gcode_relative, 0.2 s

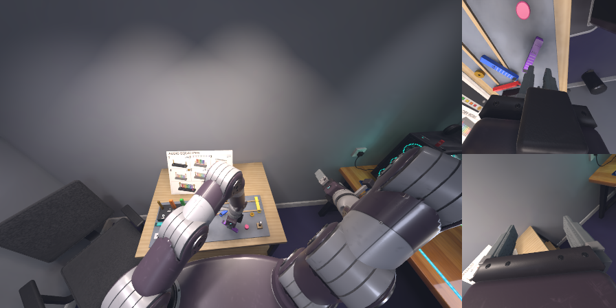R 374 -452 407, 87 -28 -41, -44 -80 -40, 94. L 354 -36 92, -2 16 -99, -92 39 8, 22. Base. Camera 24 -10 933, 72 -6 -70, -9 -100 0

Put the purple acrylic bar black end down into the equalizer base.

T2 G91 G1 X-3.5 Y-15.2 Z-8.1 A5.9 B-4.1 C-8.5 S21.6
